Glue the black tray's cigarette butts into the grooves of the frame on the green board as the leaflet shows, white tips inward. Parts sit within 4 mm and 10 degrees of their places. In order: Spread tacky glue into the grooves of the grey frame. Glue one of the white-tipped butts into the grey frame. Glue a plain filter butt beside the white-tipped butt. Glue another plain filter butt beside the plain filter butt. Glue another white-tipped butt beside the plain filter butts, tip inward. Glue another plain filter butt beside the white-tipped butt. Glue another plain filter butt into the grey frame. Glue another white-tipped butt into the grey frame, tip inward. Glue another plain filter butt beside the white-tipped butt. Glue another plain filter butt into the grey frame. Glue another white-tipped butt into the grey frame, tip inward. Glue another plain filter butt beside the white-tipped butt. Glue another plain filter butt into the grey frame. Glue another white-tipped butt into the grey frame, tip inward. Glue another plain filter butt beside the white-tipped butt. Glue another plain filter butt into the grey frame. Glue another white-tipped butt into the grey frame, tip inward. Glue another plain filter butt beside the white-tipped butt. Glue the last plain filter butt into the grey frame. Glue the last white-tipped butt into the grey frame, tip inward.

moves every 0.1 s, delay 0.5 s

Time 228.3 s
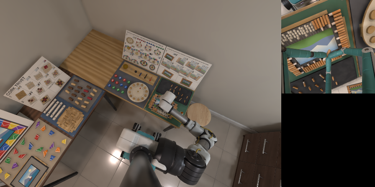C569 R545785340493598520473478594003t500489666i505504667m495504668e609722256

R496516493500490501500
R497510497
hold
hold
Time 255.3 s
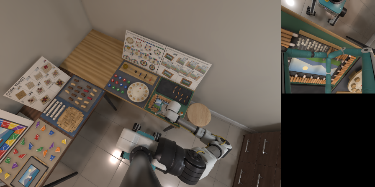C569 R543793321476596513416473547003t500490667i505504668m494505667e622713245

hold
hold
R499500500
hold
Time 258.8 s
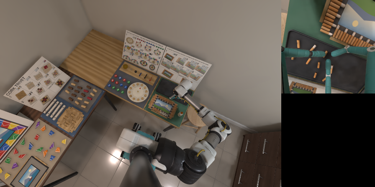C569 R583791353499600501418499557018t500485668i514508667m487508668e619703270

R497507500500499501500
R497510500
R498512500
R499510500
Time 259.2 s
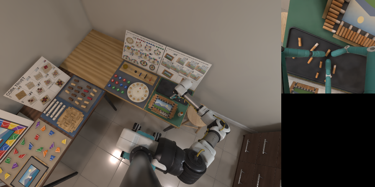C569 R585793355501600500418501558018t500485668i514508667m487508668e619703271

R498507500
R499504499
hold
R499500499
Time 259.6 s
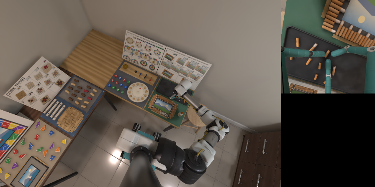C569 R585794355500600500418500557018t500485668i514508667m487508668e618704272

hold
hold
Rt500505500i496497500m504497500
hold
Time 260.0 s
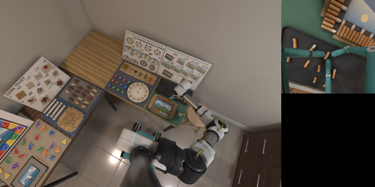C569 R584798355500600500418500557018t500485668i514508667m487508668e617705272

Rt500505500i496497500m504497500
Rt500499500i496498500m505497500
Rt500499500i495497500
Rm505497500
Ri496497500m505497500
Rt500501499i499499499m501499499
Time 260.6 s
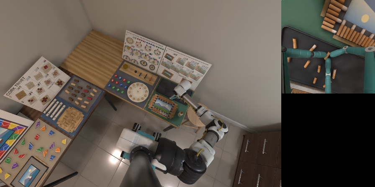C569 R585798355500600500418500557010t500489668i511506668m490506668e617705272

Rt500504498i497498497m503498497
Rt500505497i495497496m504497496
R499497500
R499493500
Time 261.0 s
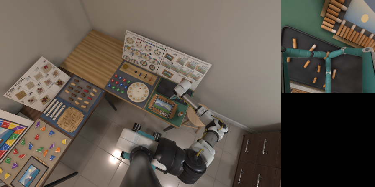C569 R584798355500600500418500557005t500488668i506504668m495504668e617705272

R499489500t500504498
R499487499
R499487499
R499486500
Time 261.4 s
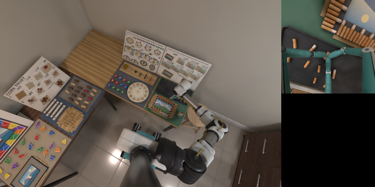C569 R585798355500600500418500557004t500488667i506504667m495504668e617705272

R499489500
R499492500
hold
hold
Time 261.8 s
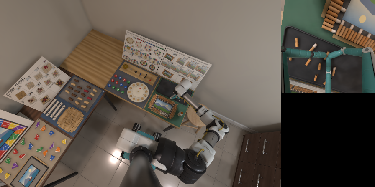C569 R585795355500600500418500557003t500489667i505504667m495504668e618704271

hold
hold
hold
R494495495501500500500
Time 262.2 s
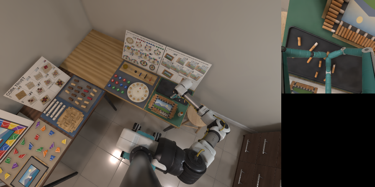C569 R585792355500600500418500557003t500489667i505504667m495504668e618703271

R489490490502499501500
R478485479503498503500
R468482469504497505500
R458484459504496507500
R450488453505496509500
R446492449505496509500e511506464
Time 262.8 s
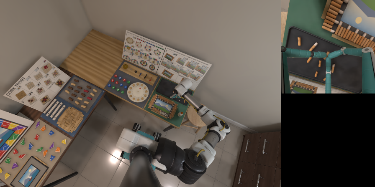C569 R584791354499600500418499557003t500489667i505504667m495504668e619703271

R445495449505496509500
R448499451505495509500
R452504455504496509500
R459511462503496508500
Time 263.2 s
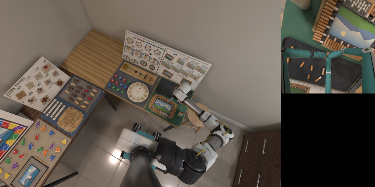C569 R573786345494600505416492554003t500489667i505504667m495504668e622703264

R467518470502497506500
R477523479502498504500
R485524487501499503500
R491520492
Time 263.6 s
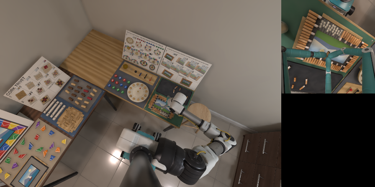C569 R555785329484598511415481549003t500489667i505504667m495504668e625706253

R495514497
R497508498
R499503499501500500500
hold
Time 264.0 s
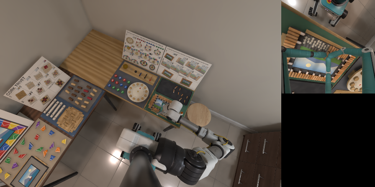C569 R545790320477597512415474545003t500489667i505504667m495504668e624711245

hold
R499500500
hold
Rt500503499i497498498m503497497
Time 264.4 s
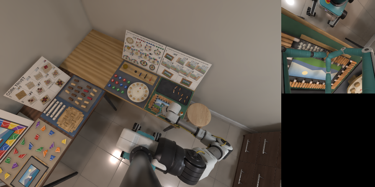C569 R543796319476596513415473545003t500489667i505504667m495504668e622713244

Rt500500499i502500499m498500499
Rt500497501i506503500m493503500
Rt500496501i508504501m492504500
Ri507503501m492504501
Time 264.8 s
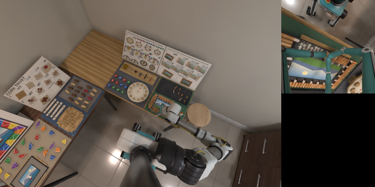C569 R543796319475596513415472545003t500489667i505504667m495504667e622713243

Rm495503501
R499495500m496502501
R501489501
R507480508499499498500m499500500
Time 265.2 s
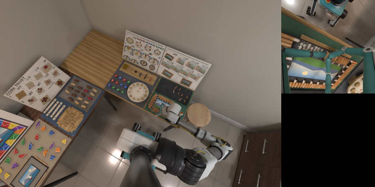C569 R543796319475596513415472545010t500487667i509506667m492505667e622713243

R517471518498497497500m502499500
R530471531497495495500
R541478543496494493500
R548487550496493492500
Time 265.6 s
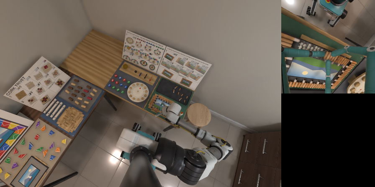C569 R543796319475596513415472545019t500485668i514508667m486508667e622713243

R552493554496493492500
R553497554496493491500
R554500555497493491500
R552503553497493491500
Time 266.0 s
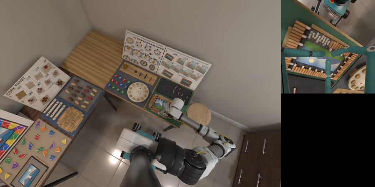C569 R549788324478597511413475543019t500485668i514508667m486508668e625709248

R550506551497493491500e488487538
R544509545498494492500e487489535
R537511537499495493500
R528512527499496494500
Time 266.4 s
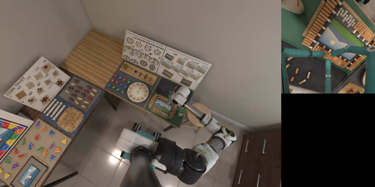C569 R566786340486599505408485537019t500485668i514508667m487508668e625703260

R519510519
R511507511
hold
hold
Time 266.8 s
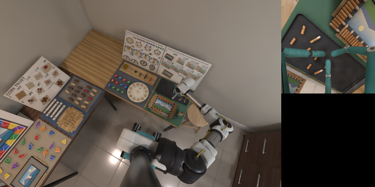C569 R585788358496600500404496529019t500485668i514508667m487508668e621699272

R499499500
hold
hold
R496503499501499499500
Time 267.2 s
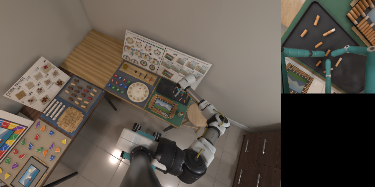C569 R592792365499600499404500526019t500485668i514508667m487508668e617698279

R494507499
R494511499
R496512499
R498511499
R499508499
hold
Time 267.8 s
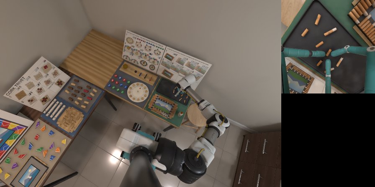C569 R592792365500600500403500526019t500485668i514508667m487508668e616698279

hold
hold
Rt500503500i498499500m502498500
Rt500505500i496498500m504497500
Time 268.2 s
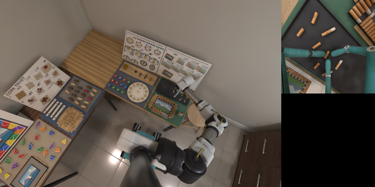C569 R591797365500600500403500525019t500485668i514508667m487508668e615700279

Rt500505500i496498500m504497500
Rt500505500i496498500m505498500
Rt500499500i496497500m505498500
Rt500499500i496497500m505497500
Ri496497500m504496500
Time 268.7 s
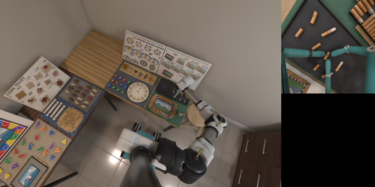C569 R591798365500600500403500525018t500485667i514508667m487508668e615701279

Ri496497500m504497500
Ri496497500
Rt500503498i498498498m503498497
Rt500505497i496497496m505497496
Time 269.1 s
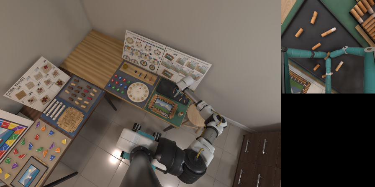C569 R591798365500600500403500525008t500490668i509506668m492506668e615701279

hold
Ri495497497
R499495500m505496497
R499491500
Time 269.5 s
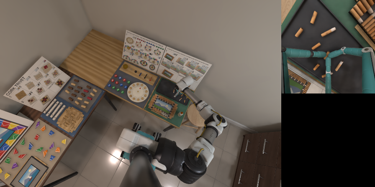C569 R591798365501600500403500525004t500488668i506504669m495503669e615701279

R499488500
R499487499
R499487499
R499487499
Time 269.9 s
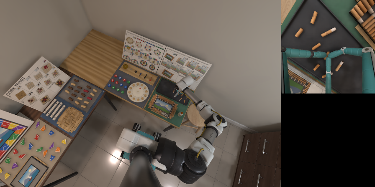C569 R591798365501600500403500525003t500489667i506504667m496504668e615701279

R498490499
hold
hold
hold
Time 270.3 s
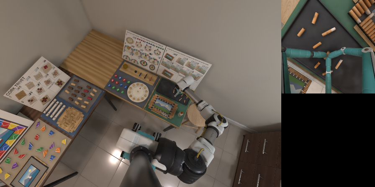C569 R591795365501600500403500525003t500489667i505504667m496503668e616700279

hold
hold
hold
hold
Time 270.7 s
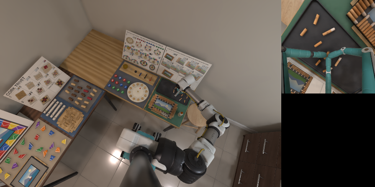C569 R591792365501600500403500525003t500489667i505504667m496503668e617699279

hold
R493494494500501501500
R487489487500502502500
R475484473501504504500
R464482460502505506500
R454484449502506508500
R448487443503507509500e518506458
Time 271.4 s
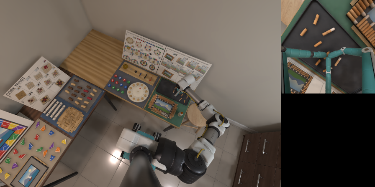C569 R591792365500600500403500526003t500489667i505504667m496503668e617699279

R444492440503508510500
R443495439503508510500
R444498440503508510500
R447502443503508509500
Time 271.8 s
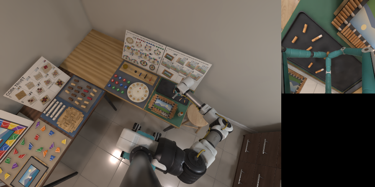C569 R582787356496600502405495530003t500489667i505504667m496503668e620699273

R453508450503507508500
R460516459502506507500
R471522470502504505500
R481525480
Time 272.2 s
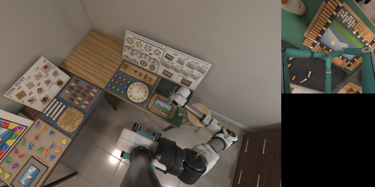C569 R564785337486599507409484538003t500489667i505504667m496503668e625702259

R489522489501501502500
R494516494
R497509498
hold
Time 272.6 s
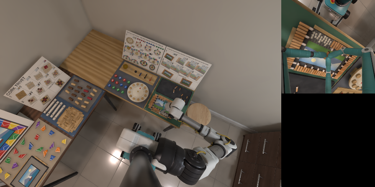C569 R550787323479597511413476543003t500489667i505504667m496503668e625708247

hold
hold
hold
hold
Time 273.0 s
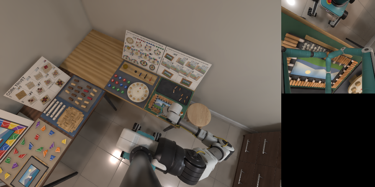C569 R545795318476596513415473545003t500489667i505504667m496503668e623712242

R499500500
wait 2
Ri497498498m503497497
Rt500501500i501500499m498500499
Rt500497501i506503500m493503500
Rt500496501i508504500m491504500
Rt500496500i508503500m492504500
Rt500498500i504502500m494503500
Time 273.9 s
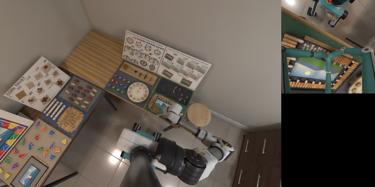C569 R545796318476596513415473545003t500489667i505504667m496503668e623712242

hold
Rm499500500
R499495500500501500500m501499500
R500488501500503500500m502499500
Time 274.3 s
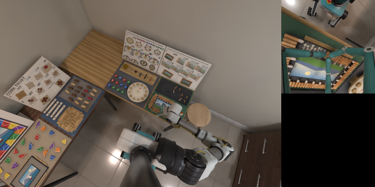C569 R545796318476596513415473545012t500486667i510506667m490506667e623712242

R504480508499513499500
R510472517498527498500
R516473527496543497500
R521478534495555497500e487512514
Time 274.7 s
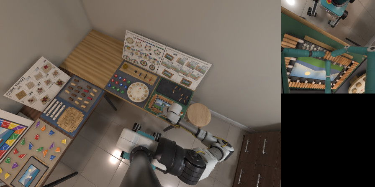C569 R545796318476596513415473545020t500484667i514508667m485508667e623712242

R523487538494562497500
R524493541494565498500
R524497542494566498500
R525498543494566499500
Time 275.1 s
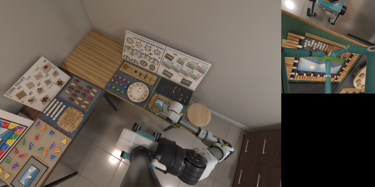C569 R548790322479597516425474560019t500484667i514508667m487508667e623712243

R526499543494567500500
R527500544494567501500e465514534
R527502543495567502500e465511535
R527503543496566503500e466507535
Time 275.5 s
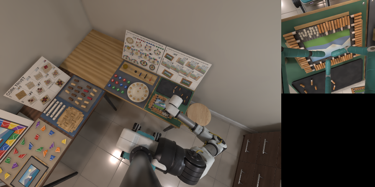C569 R555785333492598518472480594019t500484667i514508667m487508667e617717248

R527505541496565504500
R526507540497562504500
R524509536498556504500
R520511530499548503500
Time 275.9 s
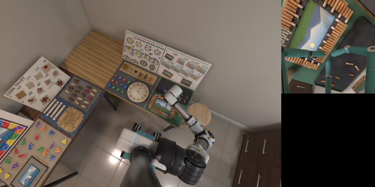C569 R566786349504599510553489584019t500484667i514508667m487508667e605724259

R515511523500537503500
R511509516501527502500
R507506510501517501500
hold
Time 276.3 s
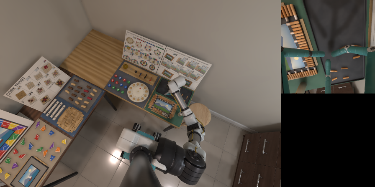C569 R576788362503600501596496526019t500484667i514508667m487508667e593726270

hold
hold
hold
hold
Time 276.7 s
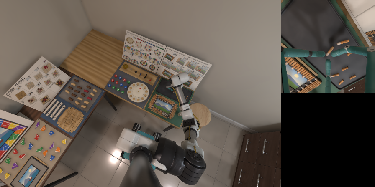C569 R581791369500600499599500487019t500484667i514508667m487508667e586726278

hold
hold
R498498499
hold
hold
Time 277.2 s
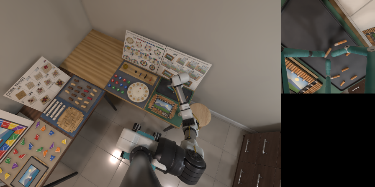C569 R582792370500600500598500480019t500484667i514508667m487508667e585726279

hold
R501503499
R502507499e503498501
R502511499e502499501
R501511500e501499502
R500510500500500499500e500500502
R499507500
hold
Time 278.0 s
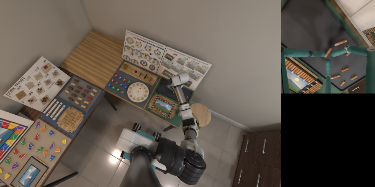C569 R582793370500600500598500480019t500484667i514508667m487508667e585726278

hold
R499500499
hold
hold
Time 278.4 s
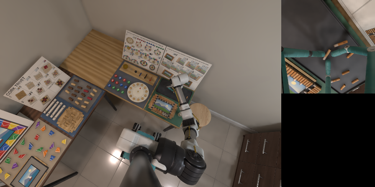C569 R582797370500600500598500480019t500484667i514508667m487508667e585726278

hold
Rt500505500i496498500m504498500
hold
Rt500505500m504498500
Rt500505500i496498500m504498500
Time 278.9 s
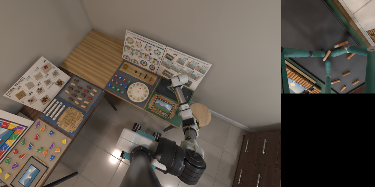C569 R582798370500600500598499480019t500484667i514508667m487508667e585726278

Rt500499500i496497500m504497500
Rt500499500i496497500m504497500
Ri496497500m504496500
Ri496497500m504497500
Ri496497500
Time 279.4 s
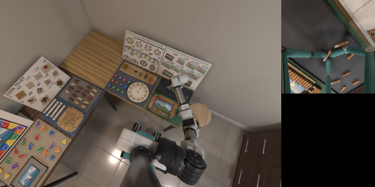C569 R583798370500600500598499480010t500489667i510506667m490506667e585726278

Rt500503498i498498498m502498497
Rt500505497i496497496m505497496
hold
R498497500
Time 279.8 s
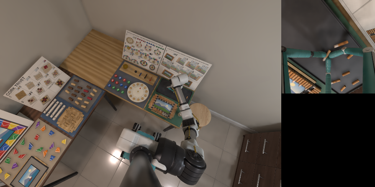C569 R583798370500600500598499480006t500488668i507505668m494504668e585726278

R498493499
R499489500
R499487500
R499486500
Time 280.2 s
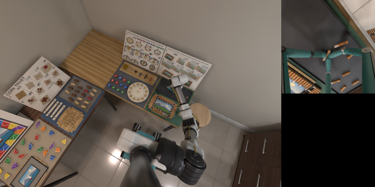C569 R583798370500600500598500480004t500489667i505504668m495504668e585726278

R499487499
R499489499
R499492499
hold
